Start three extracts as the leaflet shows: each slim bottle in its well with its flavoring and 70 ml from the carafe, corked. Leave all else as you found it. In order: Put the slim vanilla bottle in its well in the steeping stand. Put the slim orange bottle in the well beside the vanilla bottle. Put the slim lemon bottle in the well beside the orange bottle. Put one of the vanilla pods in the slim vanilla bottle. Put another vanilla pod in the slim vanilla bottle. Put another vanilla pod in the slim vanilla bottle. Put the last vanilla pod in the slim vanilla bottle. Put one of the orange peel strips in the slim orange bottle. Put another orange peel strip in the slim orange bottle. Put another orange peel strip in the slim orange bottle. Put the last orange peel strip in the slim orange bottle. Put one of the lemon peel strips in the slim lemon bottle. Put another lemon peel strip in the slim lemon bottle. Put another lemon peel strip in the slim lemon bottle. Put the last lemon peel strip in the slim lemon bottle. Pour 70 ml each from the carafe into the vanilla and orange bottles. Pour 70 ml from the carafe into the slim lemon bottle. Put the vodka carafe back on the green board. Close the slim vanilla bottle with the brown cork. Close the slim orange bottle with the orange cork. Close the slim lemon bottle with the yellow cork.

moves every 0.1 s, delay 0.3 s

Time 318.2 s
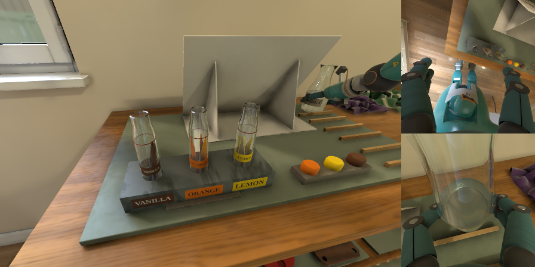C531 R614555409499554584600499501070t500453645i512540646m488541646e609476302 L463463306500600500589500546126t500575645i512426647m488426647e418431252 E473531

R500455485502495501500
R500456481502494502500
R499457478502494502500
R498458475502494502500
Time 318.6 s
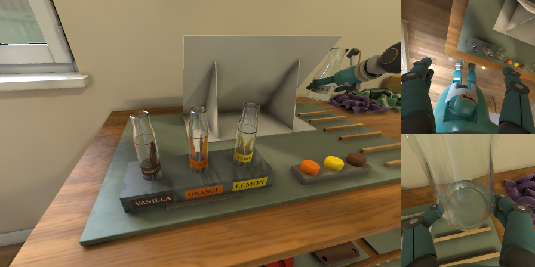C531 R614539405495551586600501506070t500453645i512540646m488541646e616464295 L463463306500600500589500546126t500575645i512426647m488426647e418431252 E473531

R497461472503494502500
R496463471503493502500
R494464469504491502500
R493466467504491502500
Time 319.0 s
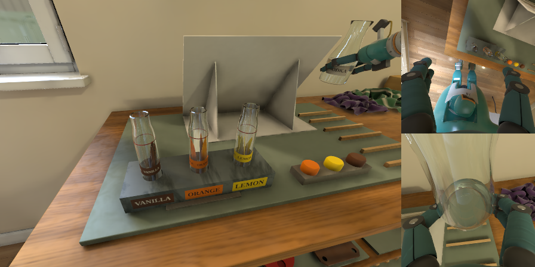C531 R614522395486548586599503514070t500453645i512540646m488541646e623452282 L463463306500600500589500546126t500575645i512426647m488426647e418431252 E473531

R491469466504490502500
R490469465504489502500
R488472465505489502500
R486473464505488502500e500480472
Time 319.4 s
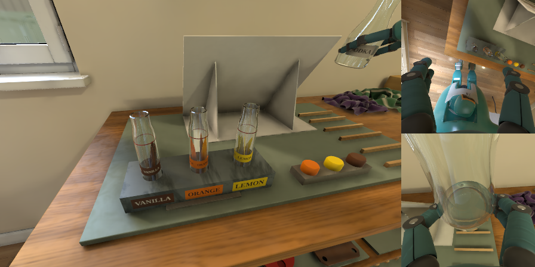C531 R611507381473543586596505527070t500453645i512540646m488541646e626440269 L463463306500600500589500546126t500575645i512426647m488426647e418431252 E473531

R483476464506487502500e500483475
R480477464506487502500
R477482464506486502500
R474483466507485502500
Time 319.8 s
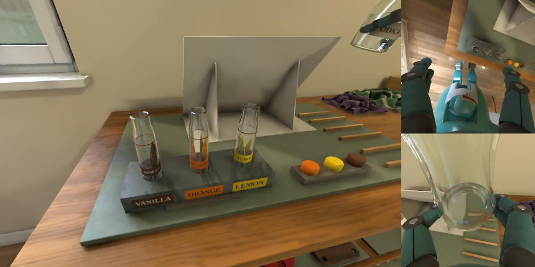C531 R610495358458535584590504544070t500453645i512540646m488541646e632430249 L468463299500600500589500546126t500575645i512426647m488426647e424430244 E473531

R471485467507485502500
R469488469507486502500
R465491471508485501500
R462494474508485501500e503504494
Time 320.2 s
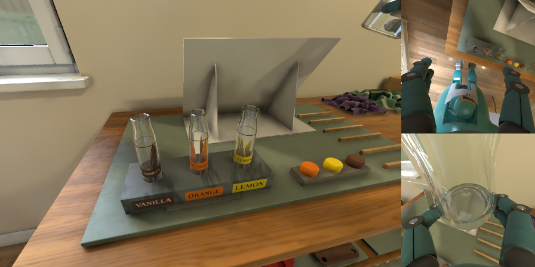C531 R599489343440525576579501561070t500453645i512539646m488541646e630426241 L468464299500600500589500546126t500575645i512426647m488426647e424431244 E473531

R461497477508486501500
R462499481508488501500
R476499488504493500500
R492499496501497500500
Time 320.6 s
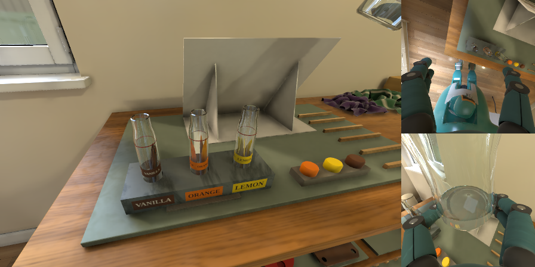C531 R582486331425515565564494576070t500453645i512539646m488541646e631427238 L468464299500600500589500546126t500575645i512426647m488426647e424431244 E473531

hold
R501500500
Rt500532494
hold
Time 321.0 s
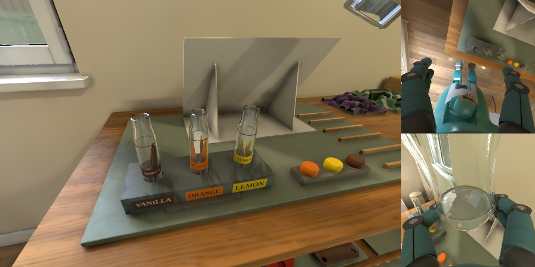C531 R576486328421513560559491580070t500453645i512539646m488541646e631428239 L468464299500600500589500546126t500575645i512426647m488426647e424431244 E473531

hold
R481501494503495500500
R463503488507490500500
R454504487508489500500
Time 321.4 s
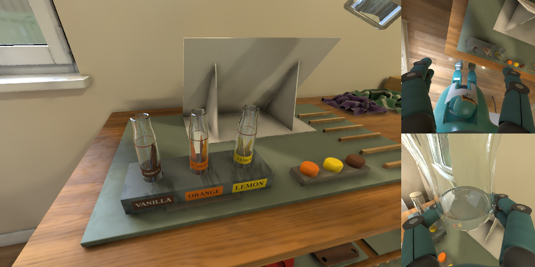C531 R576486328421513560559491580070t500453645i512539646m488541646e631428239 L468464299500600500589500546126t500575645i512426647m488426647e424431244 E473531

R455505489508489500500
R455507491508489500500
R455509492507490499500
R455510494508490499500
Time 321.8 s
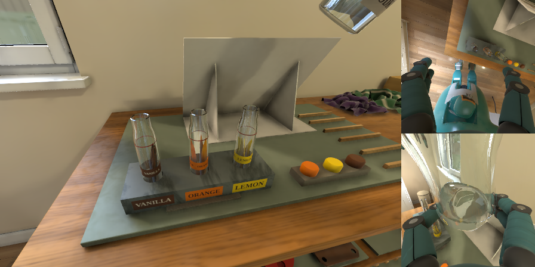C531 R558488323413507548547481586070t500453645i512539646m488541647e633433246 L468464299500600500589500546126t500575645i512426647m488426647e424431244 E473531

R455510495508490500500
R456511497508491500500
R456512499508491499500
R456513499509490499500
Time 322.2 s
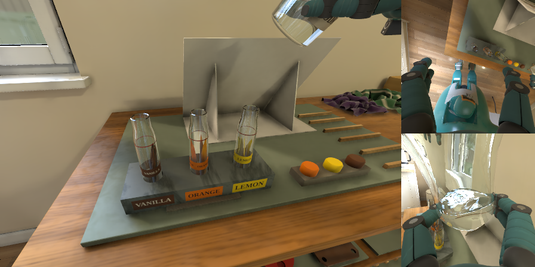C531 R538492321406502535533471590070t500453645i512539646m488541647e633442261 L468464299500600500589500546126t500575645i512426647m488426647e424431244 E473531

R456513500509491499500
R456515501510491498500
R457515502510491498500e473523537
R457516502510491498500
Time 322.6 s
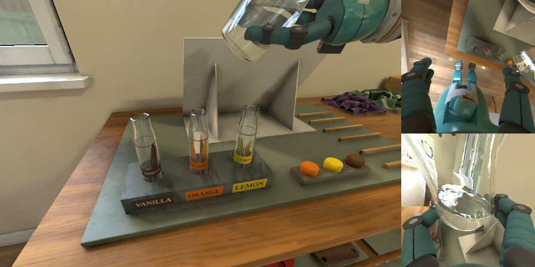C531 R518499320402499522520458589070t500453645i512539646m488541647e627454279 L468464299500600500589500546126t500575645i512426647m488426647e424431244 E473531

R457517502511490498500
R459517503512491498500
R460518504512491498500
R462518504513491497500
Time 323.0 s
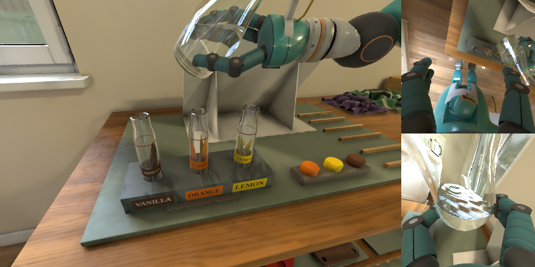C531 R499506321400500507506444582070t500453645i512539646m488541647e614464294 L468464299500600500589500546126t500575645i512426647m488426647e424431244 E473531

R463518504513491497500
R465518504513492496500
R466518503513492496500
R469517503513492496500
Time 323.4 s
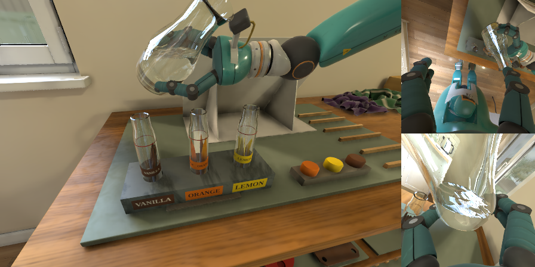C531 R482514323400503493493429570070t500453645i512539646m488541647e599472305 L468464299500600500589500546126t500575645i512426647m488426647e424431244 E473531

R470518503513493496500
R471518504514493496500
R473517503514493496500e463501506
R476515503512494496500e465498505
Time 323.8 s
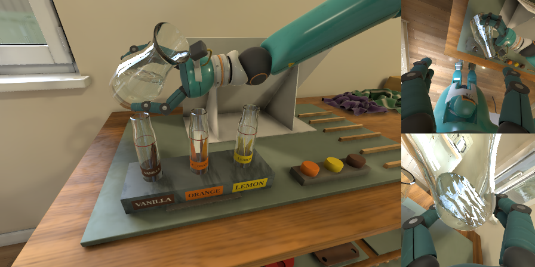C531 R468523324402511482481417552070t500453645i512539646m488541647e583476311 L468464299500600500589500546126t500575645i512426647m488426647e424431244 E473531

R480513502511495497500e469496503
R486511501508497497500e478498502
R491504501505499498500e488498501
Re495499501
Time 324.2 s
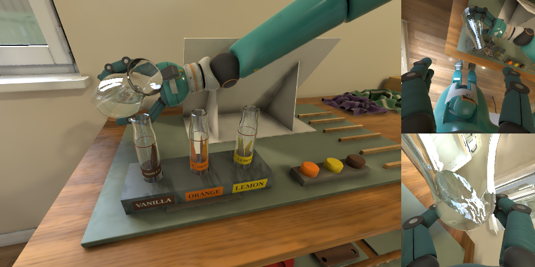C531 R458531325405520475472410533070t500453645i512539646m488541647e568477313 L468464299500600500589500546126t500575645i512426647m488426647e424431244 E473531

R500500500
hold
hold
hold
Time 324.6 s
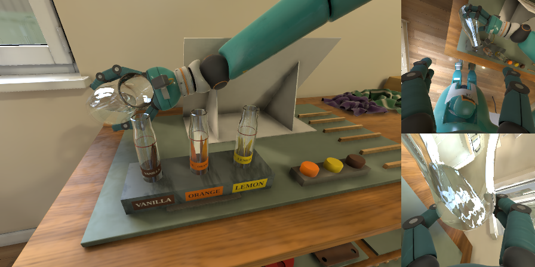C531 R455533325406523475470409529070t500453645i512539646m488541647e565476313 L468464299500600500589500546126t500575645i512426647m488426647e424431244 E473531

hold
hold
hold
hold
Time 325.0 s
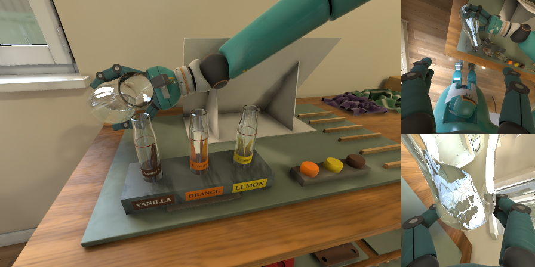C531 R455533325406523475470409529070t500453645i512539646m488541647e565476313 L468464299500600500589500546126t500575645i512426647m488426647e424431244 E473531

hold
hold
hold
hold
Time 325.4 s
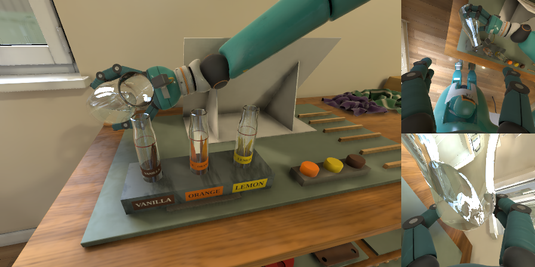C531 R455533325406523475470409529070t500453645i512539646m488541647e565476313 L468464299500600500589500546126t500575645i512426647m488426647e424431244 E473531

hold
hold
hold
hold
